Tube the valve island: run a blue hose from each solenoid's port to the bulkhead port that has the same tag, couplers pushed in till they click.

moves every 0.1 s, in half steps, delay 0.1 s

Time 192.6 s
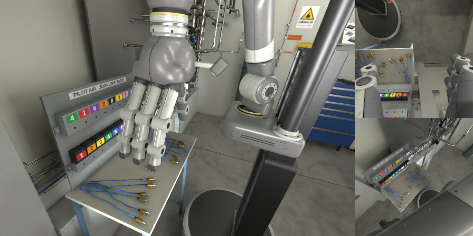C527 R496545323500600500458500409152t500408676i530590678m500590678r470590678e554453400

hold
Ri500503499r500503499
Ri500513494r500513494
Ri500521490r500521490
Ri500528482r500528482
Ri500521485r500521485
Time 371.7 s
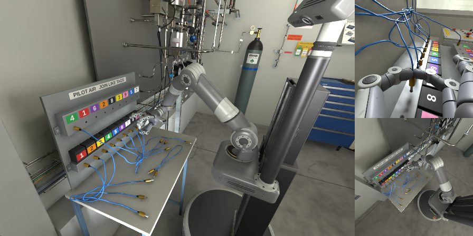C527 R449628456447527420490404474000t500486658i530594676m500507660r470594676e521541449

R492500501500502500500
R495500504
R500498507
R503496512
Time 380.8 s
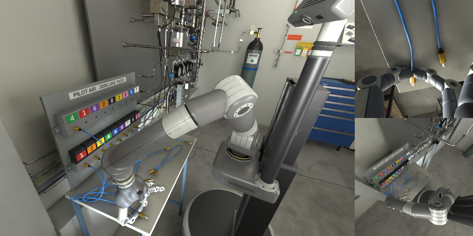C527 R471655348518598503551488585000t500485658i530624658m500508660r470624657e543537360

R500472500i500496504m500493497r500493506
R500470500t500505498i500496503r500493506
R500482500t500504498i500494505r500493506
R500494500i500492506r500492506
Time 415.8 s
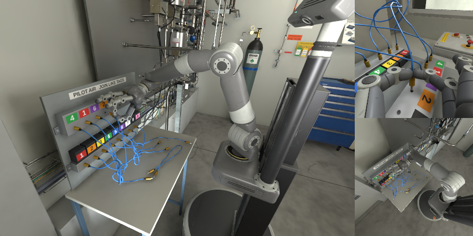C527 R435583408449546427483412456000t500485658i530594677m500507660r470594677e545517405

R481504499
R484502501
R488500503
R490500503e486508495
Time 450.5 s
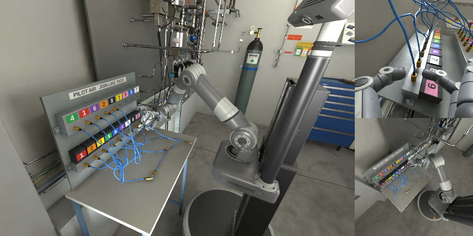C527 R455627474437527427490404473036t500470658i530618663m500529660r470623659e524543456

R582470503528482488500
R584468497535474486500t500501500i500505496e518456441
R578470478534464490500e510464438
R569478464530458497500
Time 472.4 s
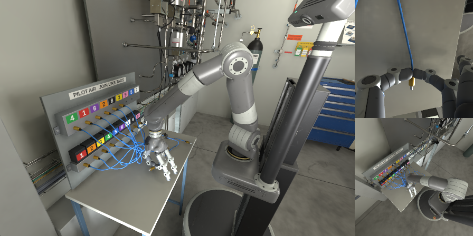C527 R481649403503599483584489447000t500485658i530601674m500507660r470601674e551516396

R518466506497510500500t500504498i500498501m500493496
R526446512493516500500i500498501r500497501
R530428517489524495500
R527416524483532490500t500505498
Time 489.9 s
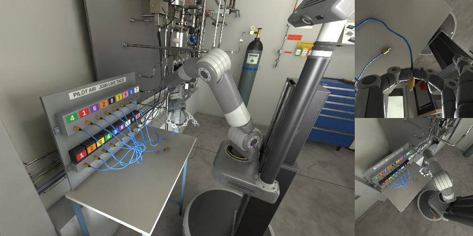C527 R511622461521589460598480506000t500485658i530595676m500506660r470606671e535523405

R475474484478552489500
R475476487479550487500
R477478488478548486500
R475482489478548486500
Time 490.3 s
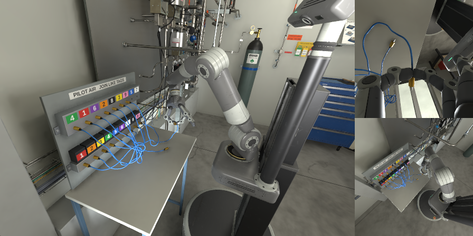C527 R505616457510581443591470472000t500485658i530594677m500506660r470606671e535522413

R475484494476548485500
R473482493476548485500
R470478493479548485500
R469474492480548483500
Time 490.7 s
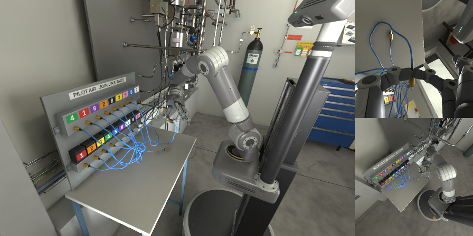C527 R498611455493569428569451446000t500485658i530594677m500506660r470606671e538520423

R463472493480548480500
R458470494480546480500e515492511
R454466496479546477500e512492507
R449462495478544476500
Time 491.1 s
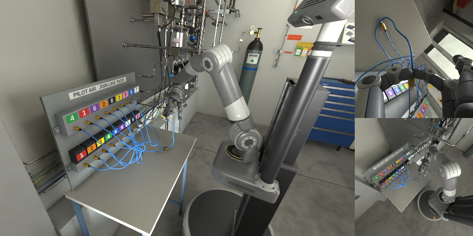C527 R490605453478561424542436436000t500485658i530594677m500506660r470606671e541519425

R445458497475542477500
R440456498471538476500
R433454500467536478500
R423454503466534485500
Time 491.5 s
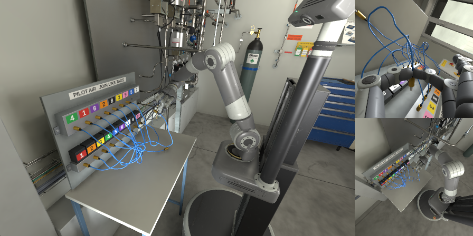C527 R476594453463550422504417444000t500485658i530594677m500506660r470606671e544518429

R420456504467532491500
R425466507474524496500
R435476512481516499500
R450486511489508502500e476516509
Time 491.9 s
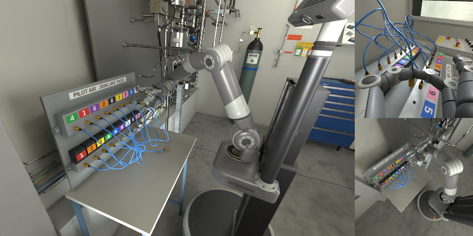C527 R461586454451538421489408463000t500485658i530594677m500506660r470606671e543519432

R467494508
R482498504499502502500t500508496m500487493r500501499
Rt500505497i500499500m500491495
Rt500504498m500493496
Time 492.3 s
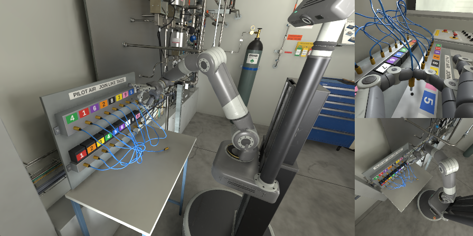C527 R452584455448534421488406468000t500485658i530594677m500506660r470606672e538522434

Rt500505498
R498500499i500501500
R492498501
R483496503
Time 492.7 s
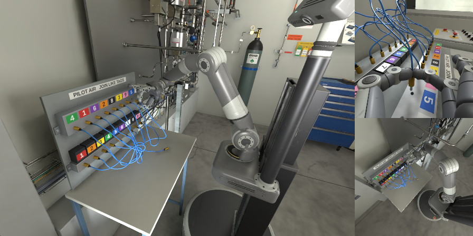C527 R452584455447533422488406468000t500485658i530594677m500506661r470602674e539522434

R482498504
R485498504
R489500502
R490500500
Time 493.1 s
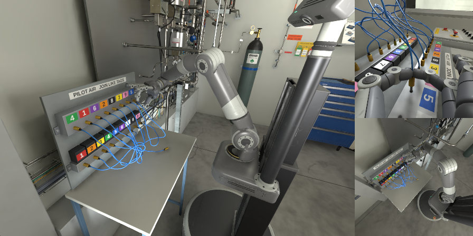C527 R449583456448533422488406468000t500486658i530595677m500506661r470602674e537523435

R495500504
R500498507
R502496511t500506497m500491495
R504494515t500507496m500489494
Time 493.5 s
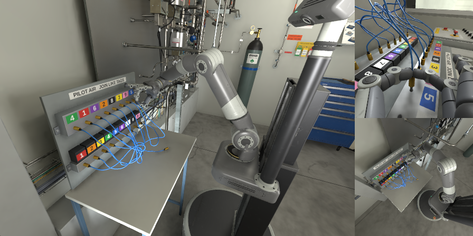C527 R448583457448533422488406468000t500486658i530595677m500506661r470602674e536524436

R504494518m500488493
R503494517t500508495m500486491
R501494513t500510494m500484490
R499494512
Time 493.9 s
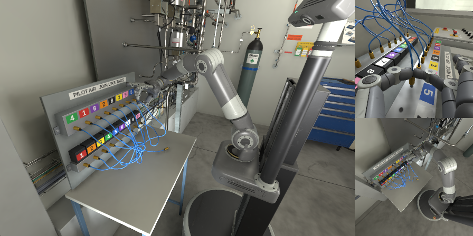C527 R449582459448533421488406468000t500485659i530595677m500507661r470602674e537524437

hold
Rm500483489
hold
hold
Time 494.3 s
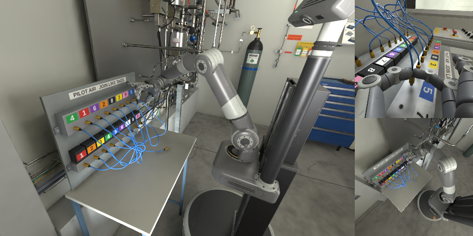C527 R449582460448533421488406468000t500485659i530595677m500507662r470602674e537524438

hold
hold
hold
hold
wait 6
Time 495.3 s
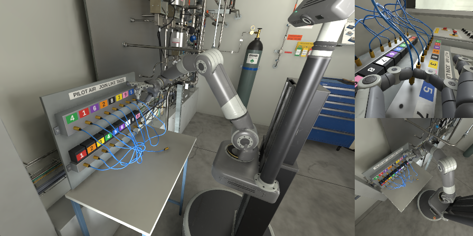C527 R449582460448533421488406468000t500485659i530595677m500507662r470602674e536524438

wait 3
R497498508
R495498511t500515490i500502499m500477483r500506496
R492498511t500518488i500501499m500473480
R486498509m500473479
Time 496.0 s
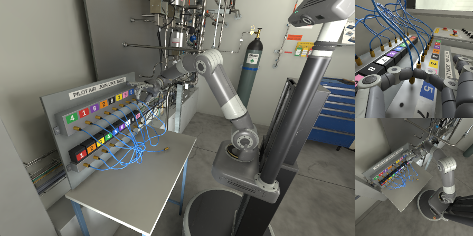C527 R449582461448534421488406468000t500485659i530595676m500507662r470603674e536524439

R477498511i500499500
R472498512m500472479
R477498511
R480498510
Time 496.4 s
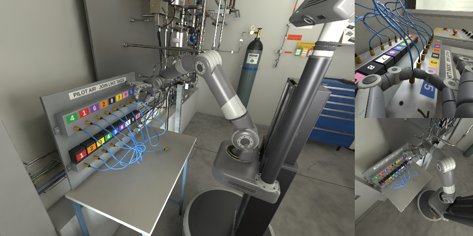C527 R447582461449534421488406467000t500486659i530595676m500507662r470604673e535526440

R490498507500504503500
R498498506
R502498504
R505498504
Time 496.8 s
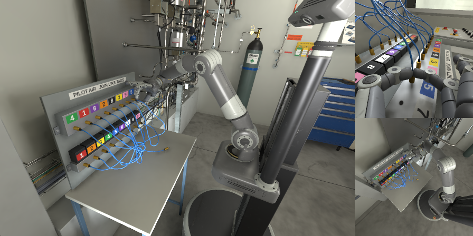C527 R447582461448534422488406468000t500485659i530595676m500507662r470604673e535525439

hold
hold
R502500501t500516489i500503499m500476481r500504498
R500500500t500504495i500514493m500493491r500514490
Rt500490498i500519489m500514497r500519486
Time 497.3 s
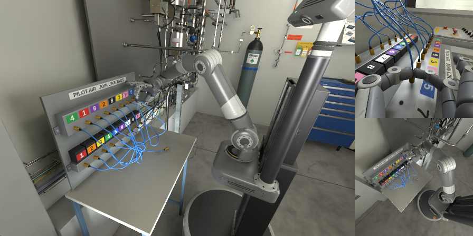C527 R447582461448533422489406468000t500485659i530596676m500507662r470605672e536525439

R502498501t500484500i500521487m500522498r500515488
R514492508499502502500t500481502i500518487m500524500
R528488513495504504500t500488501i500513490m500514501r500505495
R541482512485510507500t500495500
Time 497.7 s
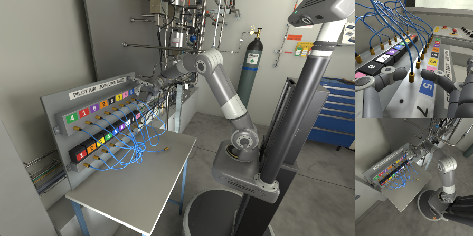C527 R449581462447532422489406468032t500471659i530620661m500527660r470621660e537524439

R550480507476518512500m500500501e538478498
R559488494471524516500t500500499m500499500e545472489
R564502480474524516500e549472484
R572528466495514511500e543474475
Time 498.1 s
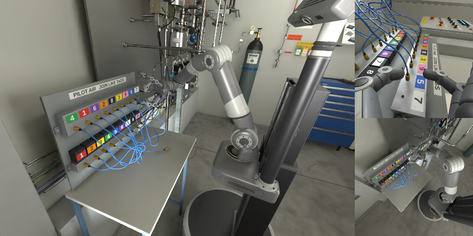C527 R460578462433513427495401487037t500469658i530624657m500529660r470624657e545519438

R577556455521500505500
R573570452539490504500
R565574456547484507500
R558570461548478513500
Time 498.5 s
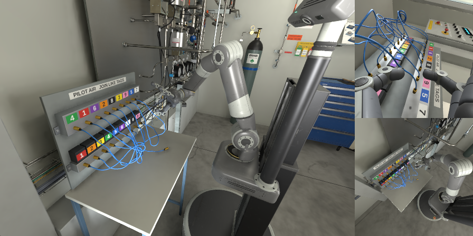C527 R476590453432520430502405470037t500469658i530624657m500529660r470624657e553514432

R553562465544474517500e491500479
R548554471539470524500
R546548474536468526500
R543542479531464525500
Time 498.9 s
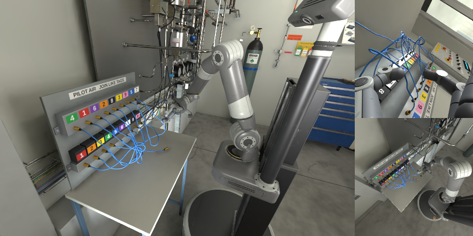C527 R488604445441533426525421444037t500469658i530624657m500529660r470624657e552514427

R540534482528462526500
R539530484523460527500
R538526486520460527500
R537524487520458527500
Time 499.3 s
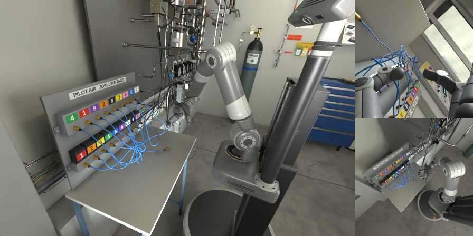C527 R498611441456538419557441442037t500469658i530624657m500529660r470624657e546517428

R535520486517458527500e466520495
R534518488514458528500
R531516491514456528500
R533512492513456527500
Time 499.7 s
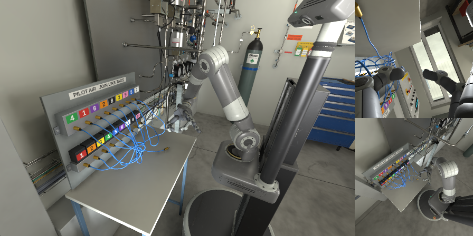C527 R506616438474541412584464459037t500469658i530624657m500529660r470624657e539521427

R533510492510456527500
R532508494510456527500
R532508494508456526500e478512476
R532506494507456528500e477512473
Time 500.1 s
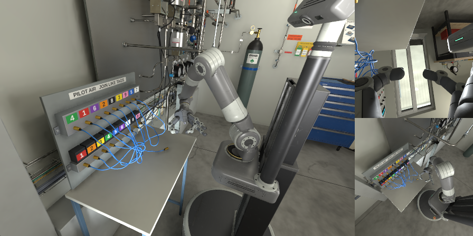C527 R514618437495545411598486488037t500469658i530624657m500529660r470624657e534523425

R530506492504454528500
R529506494503454527500
R525506496503454527500
R521508498504454525500
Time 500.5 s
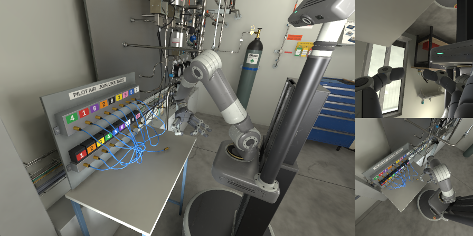C527 R521620435516549415597507522037t500469658i530624657m500529660r470624657e530525419

R520510500502452524500e484514458
R517510500503452522500e484516454
R512512501503452522500e489512450
R505514504506452522500e493512448
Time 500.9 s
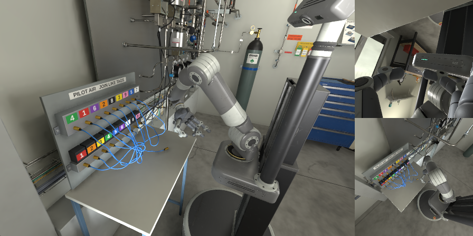C527 R526622436537557427577525559037t500469658i530624657m500529660r470624657e527529408

R498518506510452520500
R489520509515454521500
R481522513519454521500
R470522518525458521500
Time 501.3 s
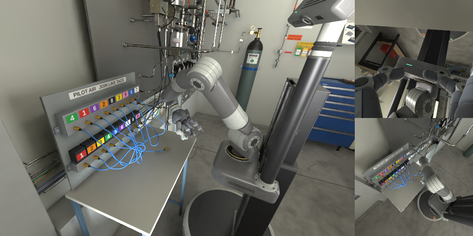C527 R524626438549569446550528582037t500469658i530624657m500529660r470624657e527530399

R461524519529462524500e519510427
R456526520533466526500e524512423
R451528519533468529500e528512424
R447530518531468532500
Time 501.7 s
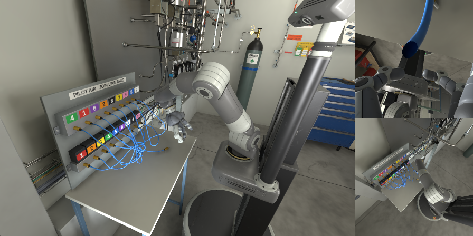C527 R516632443546586477520515597037t500469658i530624657m500529660r470624657e530532384

R445530517530470534500
R439534515527472534500
R436536513523476537500
R436536506518482533500
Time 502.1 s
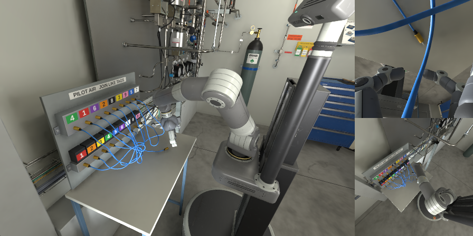C527 R500641448522597507494495600037t500469658i530624657m500529660r470624657e537535368

R441532499512490528500
R452526495505498521500
R466520495502502514500
R482512497
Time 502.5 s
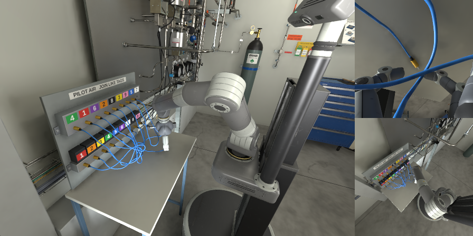C527 R490646447508599513490488599037t500469658i530624657m500529660r470624657e538537366

hold
hold
hold
R500510500t500505500m500495500
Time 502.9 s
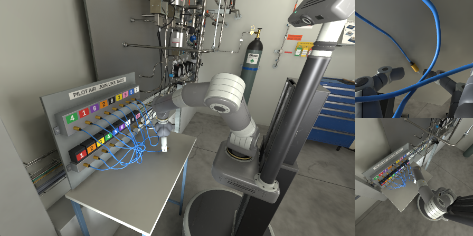C527 R489647447506599513491487599037t500469658i530624657m500529660r470624657e538537366

R500520500500498500500
R500524500500496500500
R501526498500496500500t500503500m500495500e490512497
R501526498t500502500m500495500e487512498
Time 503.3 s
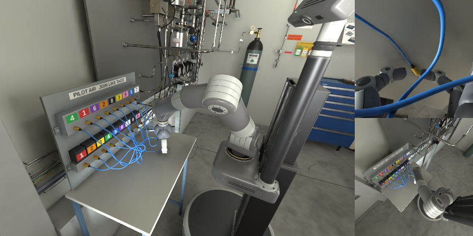C527 R489651447506599513489488599028t500473657i530624657m500524660r470624657e536538366

R500524500t500502500e488510499
R502518501t500503500m500495500e492506501
R500510500t500504500m500495500e494504501
R500504500t500504500e497502500
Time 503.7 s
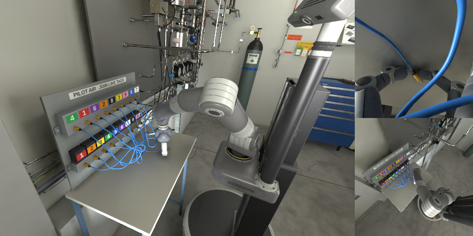C527 R489656447506599513489488599020t500475658i530624657m500519660r470624657e534540366

Rt500504500m500495500e500502500
Rt500504500m500495500
Rt500504500m500495500
Rt500504500m500495500
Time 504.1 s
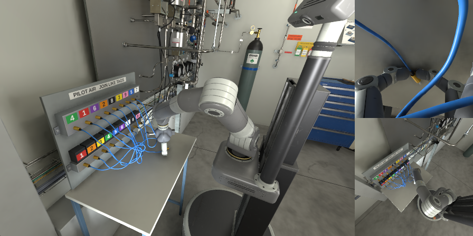C527 R489656447505599513489488599010t500480658i530624657m500513660r470624657e533541366

Rt500504500m500500501
Rt500499500m500499500
R500500500t500502499i500498502m500495497r500498502
R500496500i500495504r500497503
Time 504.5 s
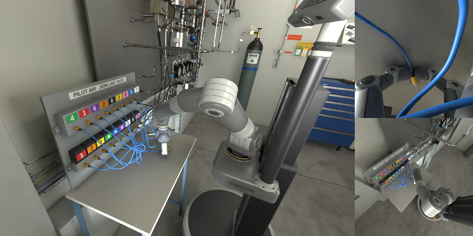C527 R489656447506599513489488599005t500482657i530625657m500511660r470624657e533541366

R500492500t500503499i500495505r500495504
R500484500t500503499m500496499r500494505
R499478502t500503499i500494504m500496499r500493505
R500474500t500503499i500495504m500495498r500494504
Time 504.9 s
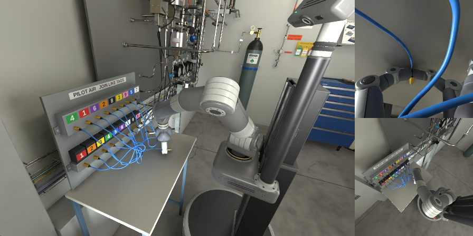C527 R489654447505599513489487599001t500484657i530620661m500508659r470619661e534540366

R500472500t500505498i500495504m500494497r500494505
R500482500i500493505m500493497r500495504
Rt500506497i500495504m500492496r500495504
R500500500t500506497m500491495r500492505
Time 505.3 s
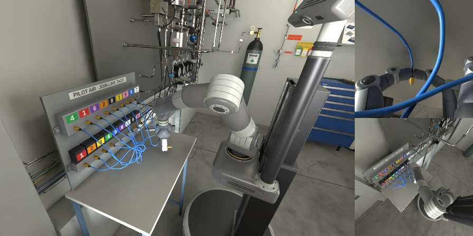C527 R489649447505599513489487599000t500484658i530612667m500507659r470613666e537538366

Rt500507496i500497502m500490494r500493505
Rt500508496i500499500m500489494r500493504
Rm500488493r500494503
Rt500509496i500497501m500487493r500496502
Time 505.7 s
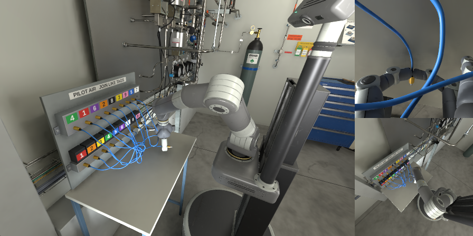C527 R489649447505599513489487599000t500484658i530609669m500507660r470603672e537538366

R503498500t500509495i500493504r500495502
R516494499t500510495i500492505m500486492r500495502
R532488496500502497500i500492505m500485491r500495503
R553478492499506492500i500493503r500496502e526494484
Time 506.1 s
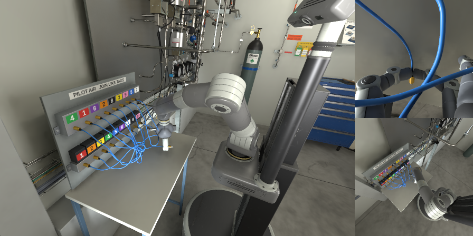C527 R492648447506599513489488599000t500485658i530602673m500507660r470598674e540536365

R568470488499512487500
R578460488499524482500
R581452487495534476500t500509495i500497501
R563452489493542475500
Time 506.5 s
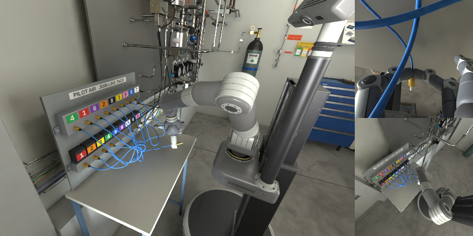C527 R507641444517598510502489599000t500486658i530597675m500506660r470595676e545535362

R542456494495546476500
R526462499495548479500
R516464502496548482500
R509466504496550482500e458500536
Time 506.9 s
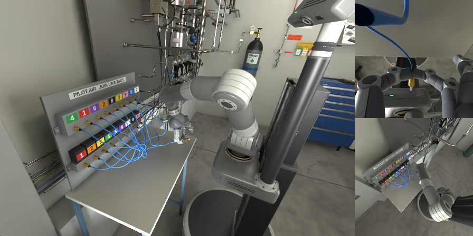C527 R516630442534594496538490592000t500486658i530595676m500506660r470595676e542533366

R506468505496550482500
R502470507495550484500
R502470507492550487500
R500472507494548488500
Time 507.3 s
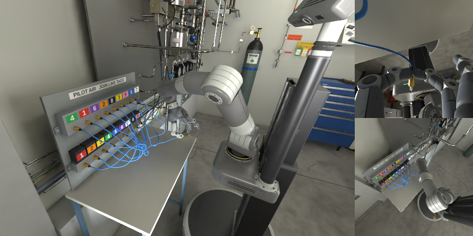C527 R517623443540589478569487571000t500486658i530595676m500506660r470595676e535532376

R500474507494544488500
R499478504494538491500
R499482504495532494500
R500486503496524495500e496494526
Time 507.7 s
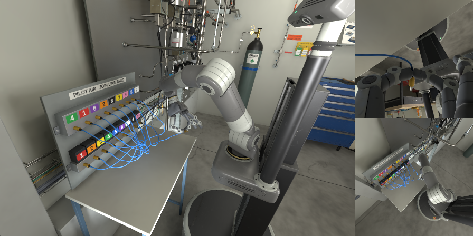C527 R517619444538585464585484551000t500486658i530595676m500506660r470595676e534529384

R500488503495518496500e496496519
R499494502497510498500
hold
R500500500
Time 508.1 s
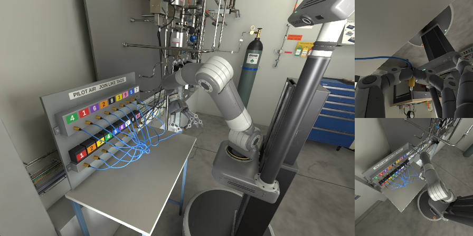C527 R517617444535584458589483541000t500486658i530595676m500506660r470595676e533528388

hold
hold
hold
R500498500e512506501
Re519512501
